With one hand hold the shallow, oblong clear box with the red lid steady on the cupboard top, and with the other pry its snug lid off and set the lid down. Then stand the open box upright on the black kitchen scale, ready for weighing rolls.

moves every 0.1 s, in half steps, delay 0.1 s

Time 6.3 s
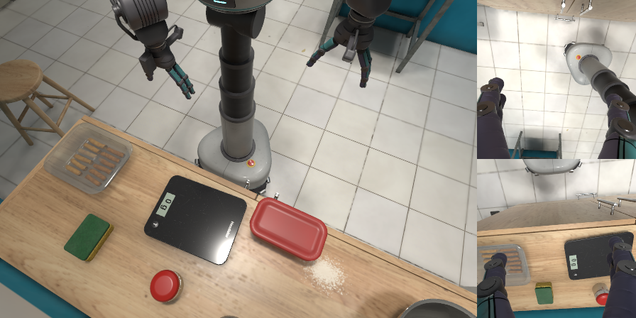C564 R462602345500600500590500456083t500450596i508549597m492549597e440534390 L542585337500600500410500544083t500550596i508451597m492451597e514517378

hold
R498502501496512491500 L499506496498492508500t500496500i500504500m500504500
R493504502491530479500 L496514484493480519500t500493500i500507500m500507500
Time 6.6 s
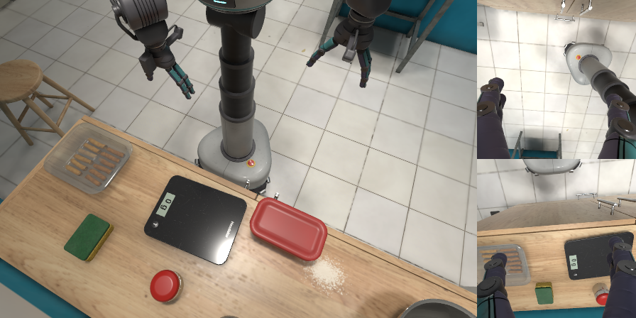C564 R462602345500600500590500456083t500450596i508549597m492549597e440534390 L542585337500600500410500544083t500550596i508451597m492451597e514517378

R489506503487544470500 L493522478491470529500t500490500i500510500m500510500
R487506503487548468500 L492526473490464533500t500489500i500510500m500510500
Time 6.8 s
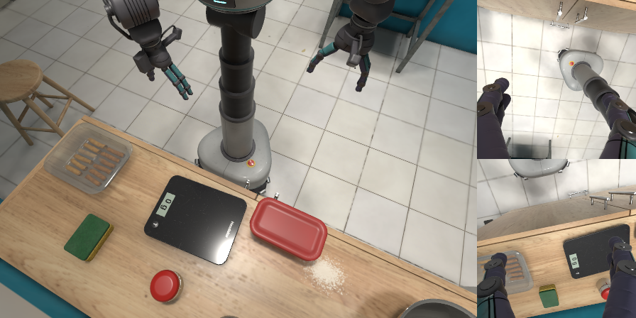C564 R461603346510599495582489443083t500450596i508549597m492549597e437533391 L541587335491600496407493536077t500545596i508456597m492456597e517517377

R489506503487548468500 L490530473487460534500t500491500i500511500m500511500e542500471
R489508503485546468500 L490530473487460536500t500493500i500511500m500511500e531506467
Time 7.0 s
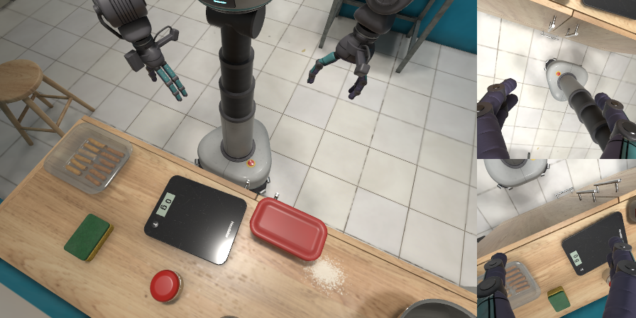C564 R460603346520597488568477431083t500450596i508549597m492549597e433533394 L540590332480597491404482523064t500538596i508463597m492463597e522516374

R489508503485546468500 L490528473487460536500t500495500i500511500m500511500e528510464
R489508503487546468500 L490528473487460536500t500495500i500511500m500511500e539510468
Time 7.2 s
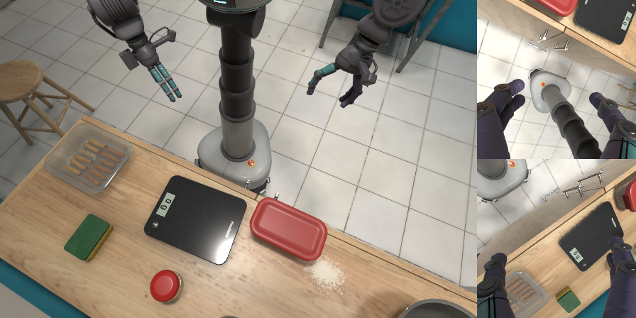C564 R459604346529593478552466422083t500450596i508549597m492549597e429533396 L539593329469593482405470510053t500534596i508469597m492469597e525517371

R491506504487548468500 L490530473489462536500t500494500i500505500m500505500e545512470
R491506504485548469500 L490530473489462536500t500493500i500505500m500505500e543516467
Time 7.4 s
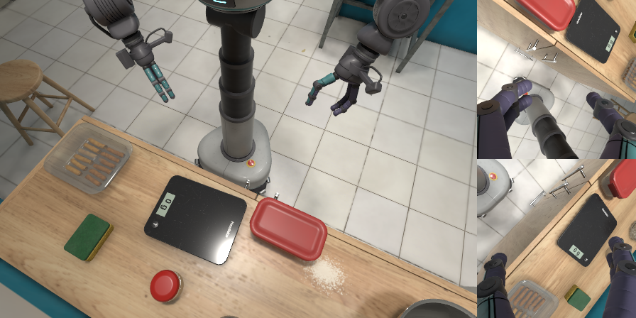C564 R458605346535588469533457416083t500450596i508549597m492549597e425533399 L538596326460587473409458498044t500531596i508475597m492475597e529518367

R491508504485546469500 L491530471487460536500t500492500e549518469
R491508504485546468500 L490530473487460536500t500497499i500507499m500507499
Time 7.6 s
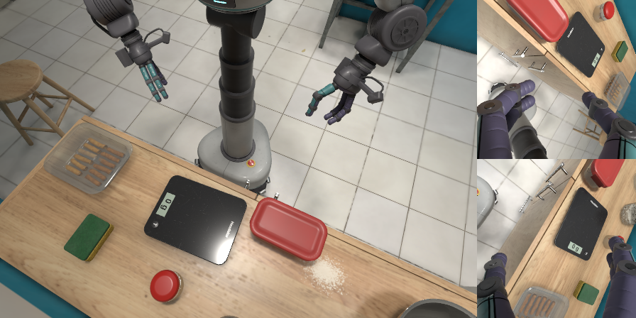C564 R457605346538582457513450415083t500450596i508549597m492549597e423533401 L537599322453580463417446488038t500527597i508477597m492477597e534520364

R491508504485548468500 L488530472487462536500t500482495i500516496m500516496
R491508504487548468500 L488530472487462536500t500498500i500499500m500499500
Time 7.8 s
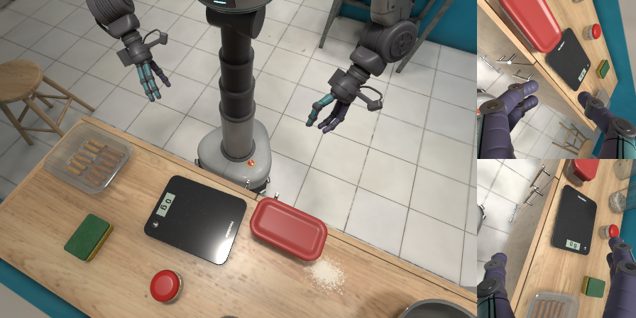C564 R456606346539575447492445417083t500450596i508549597m492549597e420533402 L535603319449572452427435479031t500524596i508481597m492481597e540522361

R491508504487546468500 L489530470487460536500i500495501m500495501
R491508502485546468500 L489530470489460536500
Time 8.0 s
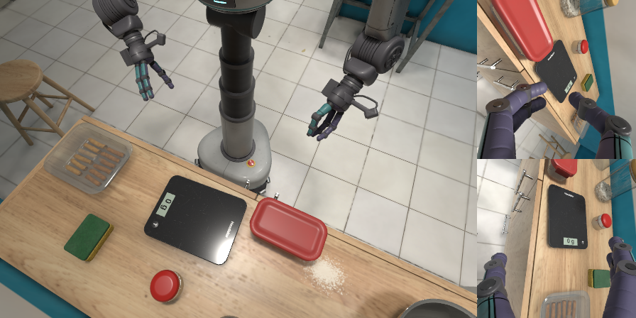C564 R455607347537568437471444423083t500450596i508549597m492549597e418535403 L534606316448562442440425473022t500518595i508484596m492484596e546525357

R491508502485546469500 L488528472489460534500
R491508502485548469500 L488528472487460534500
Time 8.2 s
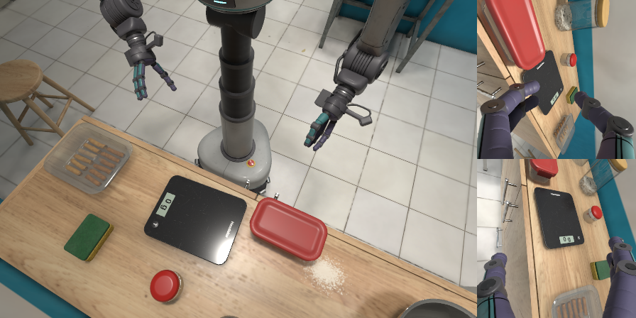C564 R454608347533560427451445432083t500450596i508549597m492549597e416538402 L533609313449553432455416469030t500522596i508480597m492480597e551530353

R491506502485548468500 L490528475488464532500
R493508502485546468500 L493524480491470527500
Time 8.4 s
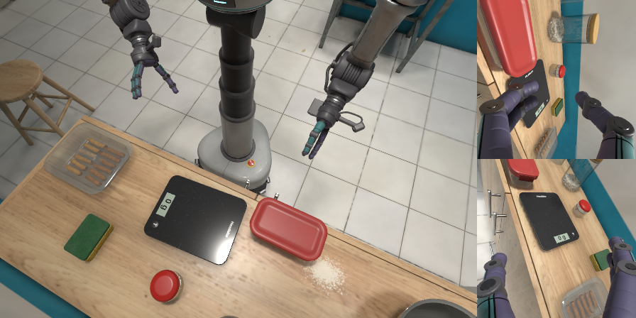C564 R453609347528554421438447442083t500450596i508549597m492549597e413542401 L532611310453546425467412467031t500522596i508479597m492479597e555536349

R493508502485546469500 L495514486494480517500
R491506502485548469500
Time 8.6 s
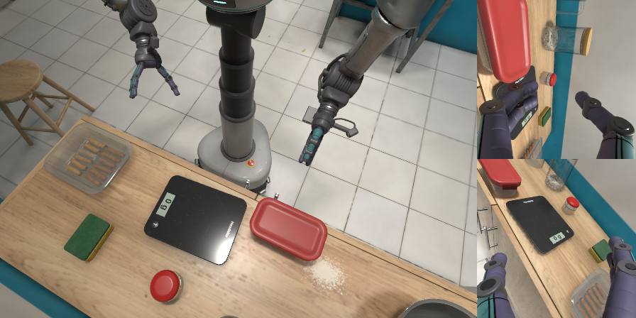C564 R452610347518545413420455460083t500450596i508549597m492549597e411547400 L531614307458537417482407467032t500522596i508479597m492479597e558542346

R493506504487548468500 L500500500500498502500
R493508502485546468500
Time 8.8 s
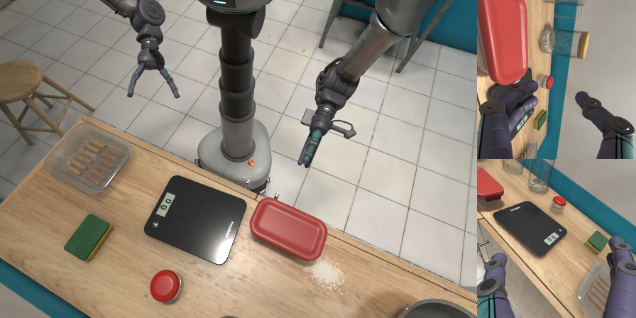C564 R451610347507539408410463478083t500450596i508549597m492549597e410552397 L531614307459536416484407468032t500522596i508479597m492479597e558544345

R494508500485546468500
R492506500485548468500
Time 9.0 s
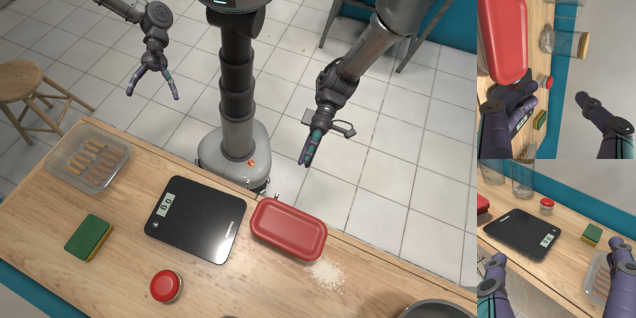C564 R450611347495535406404474495083t500450596i508549597m492549597e410558395 L531614307460536416484407468032t500522596i508479597m492479597e558544346

R491506502485548469500
R493506502487548470500
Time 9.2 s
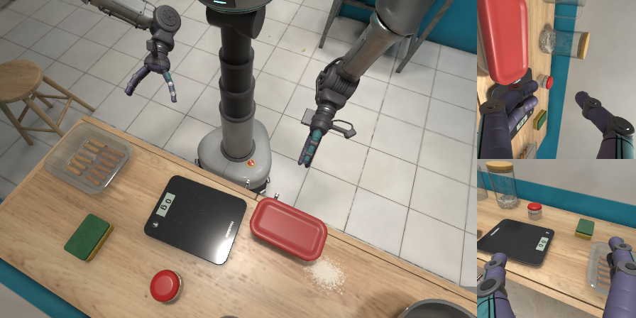C564 R449612347483531407402486514083t500450596i508549597m492549597e411564393 L531614307460536416484407468032t500522596i508479597m492479597e558544346

R496504501489534477500
R498502501495516488500
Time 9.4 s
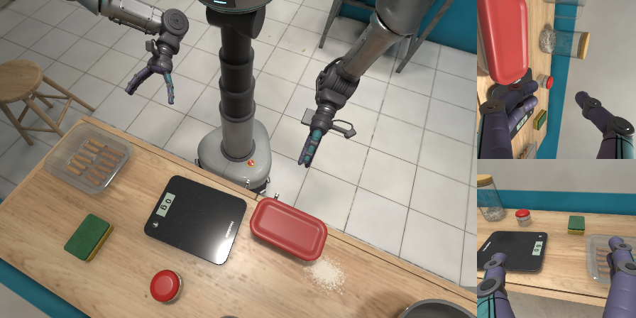C564 R448612348473530408404495527083t500450596i508549597m492549597e413570390 L531614307460536416484407468032t500522596i508479597m492479597e558544346

hold
hold
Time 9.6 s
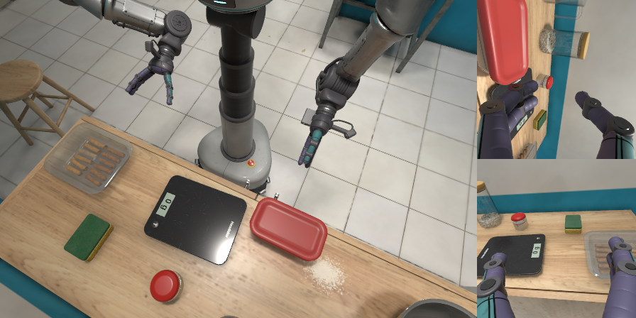C564 R448613348468529410406500534083t500450596i508549597m492549597e413572390 L531614307460536416484407468032t500522596i508479597m492479597e558544346

hold
R500504500 L500504500
R500514500e500514500 L500514500e508518502
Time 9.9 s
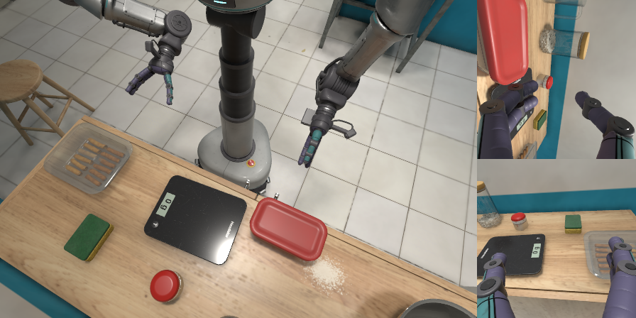C564 R448613348468529410406500534083t500450596i508549597m492549597e413572390 L531615307460536416484407468032t500522596i508479597m492479597e558544346

R500530500e500530500 L500530500e507532504
R500544500e500544500 L500544500e504546501
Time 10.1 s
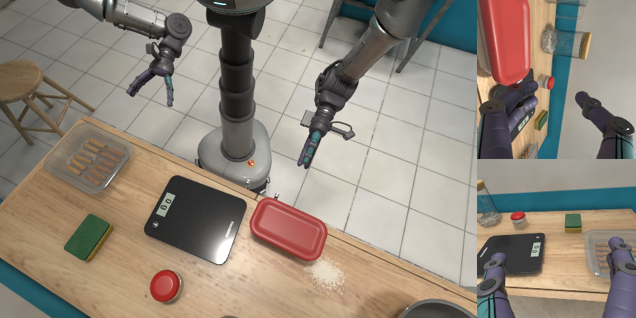C564 R448615348468529410406500534083t500450596i508549597m492549597e414574390 L531617307460536416484407468032t500522596i508479597m492479597e559546345

R500552500e502550499 L500552500e501554496
R500550500e502548499 L498550500e501552496
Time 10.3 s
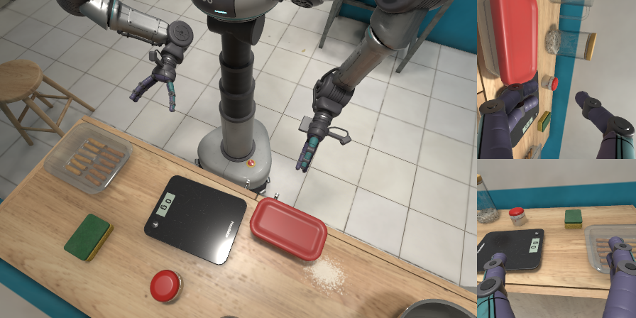C564 R448619348468529410406500534083t500450596i508549597m492549597e414578390 L531621307460536416484407468032t500522596i508479597m492479597e559551346

R500544500e500544500 L500544500e500544498
R500540502e500540500 L500538502e500540500
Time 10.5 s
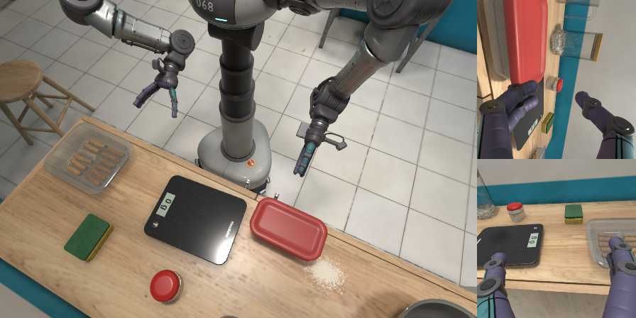C564 R448626348468529410406500533083t500450596i508549597m492549597e414584389 L531628307459536416484407468032t500522596i508479597m492479597e560557345

R500538502e500538500 L500536502e500538500
R500536500e500536500 L500536500e500536500
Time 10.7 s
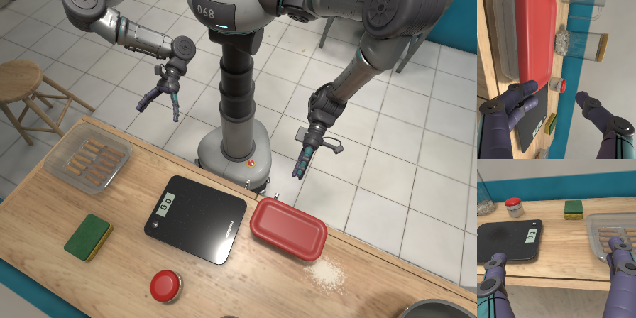C564 R448630348468529410406500534083t500450596i508549597m492549597e414588390 L531632307459536416484407468032t500522596i508479597m492479597e560561345

R500534500e500536500 L500536500e500536500
R500534500e500536500 L500536500e500536502
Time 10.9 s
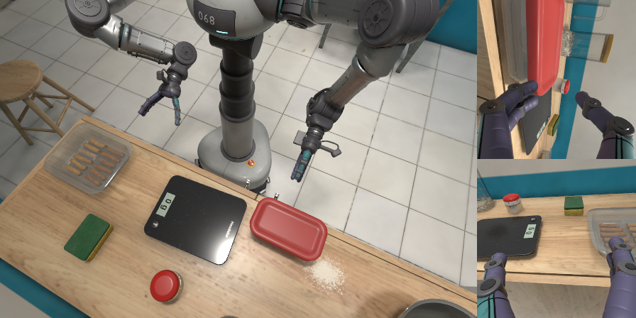C564 R448634348468529410406500533083t500450596i508549597m492549597e414592389 L531636307460536416484407468032t500522596i508479597m492479597e560565345

R500534500e498536501 L500534500e499534504
R500526500e498530501 L500524500e497524505
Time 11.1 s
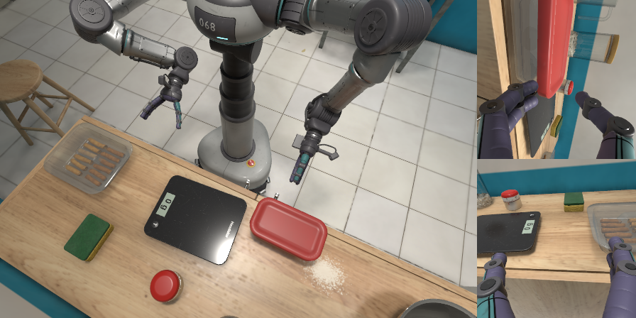C564 R448637348468529410406500534083t500450596i508549597m492549597e414596390 L531639307460536416484407468032t500522596i508479597m492479597e560569345

L500510500e497510503
hold
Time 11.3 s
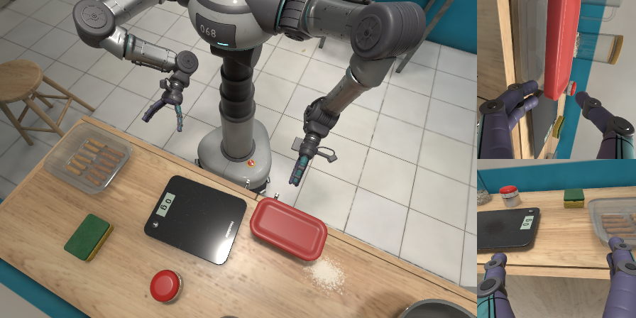C564 R448640348468529410406500534083t500450596i508549597m492549597e414599390 L531642307460536416484407468032t500522596i508479597m492479597e559572346

hold
hold
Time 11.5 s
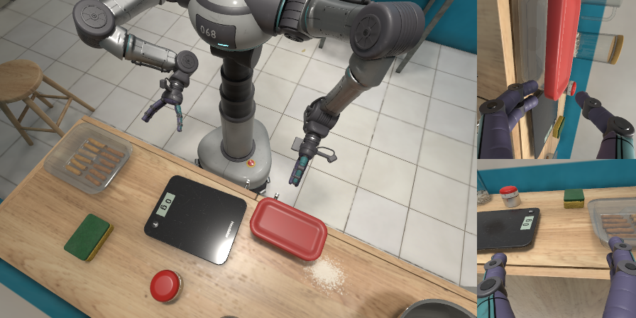C564 R448640348468529410406500534083t500450596i508549597m492549597e413600390 L531642307460536416484407468032t500522596i508479597m492479597e559572346

hold
L496510491
L491520479
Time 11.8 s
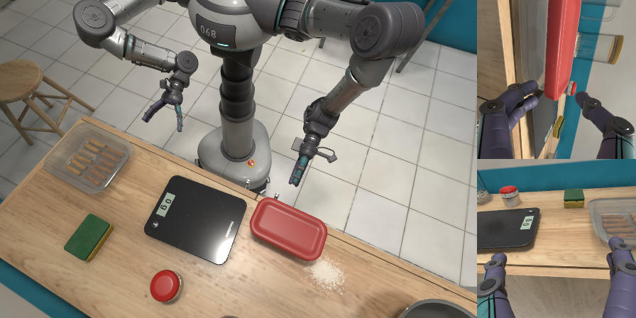C564 R448640348468529410406500534083t500450596i508549597m492549597e414600390 L531642307460536416484407468032t500522596i508479597m492479597e559572346

L485528468500502502500
L481528460
